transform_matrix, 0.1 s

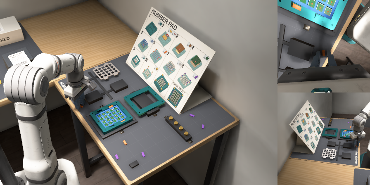R 261 340 16, 0 0 -100, -77 -64 1, 22. Camera 134 -634 985, 27 67 -69, 93 -38 0
matrix: 0.642 -0.767 -0.005 0.261 -0.767 -0.642 -0.005 0.340 0.000 0.007 -1.000 0.016; gripper: 0.022

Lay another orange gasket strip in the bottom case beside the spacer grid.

matrix: 0.651 -0.759 -0.005 0.260 -0.759 -0.651 -0.005 0.341 0.000 0.007 -1.000 0.014; gripper: 0.000
